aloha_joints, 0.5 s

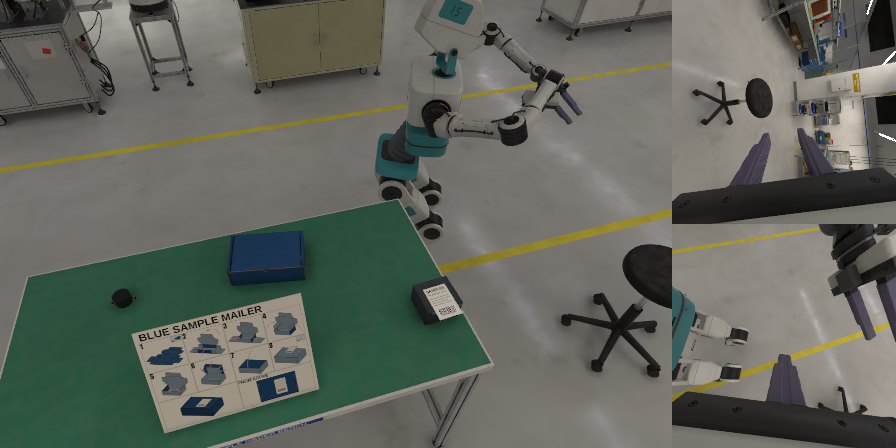R joints 113 38 -91 98 -59 78 -26, 445 -57 189, 1 42 -91, 100 -3 0, 0. L joints 113 36 -124 90 -13 7 30, 655 27 166, 57 -73 -38, 23 -30 93, 50. Torso joints 255. Base. Camera -119 -1706 1182, -11 68 -72, 99 15 -1
[1.979, 0.620, -2.160, 1.578, -0.219, 0.114, 0.525, 0.39, 1.975, 0.662, -1.581, 1.711, -1.026, 1.365, -0.459, 0.00, 0.255, 0.000, 0.000, 0.000]

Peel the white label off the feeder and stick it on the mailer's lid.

[1.979, 0.624, -2.160, 1.583, -0.220, 0.111, 0.523, 0.39, 1.976, 0.662, -1.581, 1.714, -1.027, 1.363, -0.456, 0.00, 0.255, 0.061, -0.002, -0.060]
